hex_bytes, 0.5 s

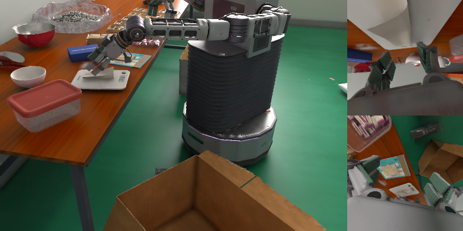R -58 442 1505, -23 95 -19, 64 0 -77, 112. L -311 540 1213, -76 65 4, 7 15 -99, 65. Camera 1359, 1 54 84, 100 -1 0

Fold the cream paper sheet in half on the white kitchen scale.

8007FF8008008008000027FF84D7546F77F69396AB
